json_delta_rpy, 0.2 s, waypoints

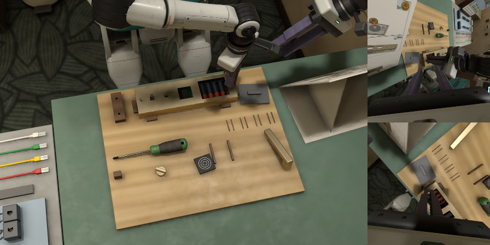R 350 153 869, 0 0 -100, 71 -71 0, 8. L 349 273 992, 0 -70 -71, 0 -71 70, 43. Base. Camera 957 -140 1904, -43 12 -89, 21 98 3

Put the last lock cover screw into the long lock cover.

{"right": {"position": {"x": -0.4, "y": 0.2, "z": -6.9}, "rotation": {"roll": 0.0, "pitch": -0.1, "yaw": 0.0}, "grip": 0.00}, "left": {"position": {"x": 0.3, "y": -0.1, "z": 0.1}, "rotation": {"roll": 0.1, "pitch": 0.1, "yaw": -0.2}}, "base": {"forward": -0.7, "left": 0.0, "turn_left": 0.0}}
